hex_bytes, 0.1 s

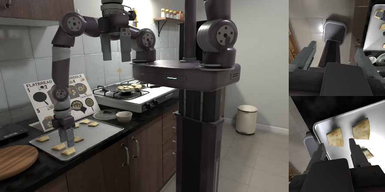R -353 403 772, 0 100 0, -73 0 68, 57. L -91 39 630, 0 100 0, -68 0 74, 94. Base. Camera 464, -1 26 97, 100 4 0

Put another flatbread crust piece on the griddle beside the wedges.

8027F6873800800800655800800800800800800000800800800
